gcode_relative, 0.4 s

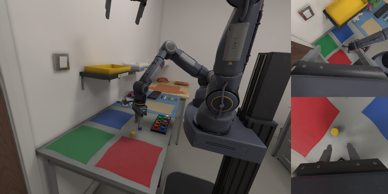R 437 88 75, 0 0 -100, 71 -71 0, 46. L 477 245 606, 40 -40 -82, -70 -71 0, 110. Base. Camera 200 780 480, 27 -91 -31, -95 -31 8

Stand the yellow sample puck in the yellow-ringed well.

T1 G91 G1 X14.5 Y28.3 Z-33.7
